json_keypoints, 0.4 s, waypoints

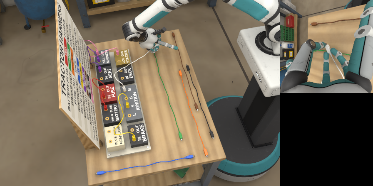R 510 -258 65, -54 -33 -78, 66 41 -63, 24, tips 0 -17 146, 112 -37 130, 12 17 148, -13 17 148, -113 -37 129. Base. Camera 731 747 1171, -6 -55 -84, -98 18 -5
{"arm": {"points": [573.9, -217.9, 157.7, 495.3, -267.0, 78.5, 524.1, -249.1, 50.8], "thumb": [0.0, -17.3, 146.3], "index": [112.4, -36.8, 129.5], "middle": [12.2, 17.0, 148.0], "ring": [-13.1, 17.1, 148.2], "little": [-112.6, -36.7, 129.3]}, "base": [0.0, 0.0, 0.000]}

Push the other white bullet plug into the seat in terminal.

{"arm": {"points": [574.8, -217.8, 159.5, 500.7, -264.0, 75.8, 520.2, -251.9, 57.1], "thumb": [0.0, -18.0, 147.1], "index": [112.6, -37.0, 129.4], "middle": [7.0, 15.6, 146.2], "ring": [-8.0, 16.6, 146.9], "little": [-113.0, -37.1, 129.1]}}
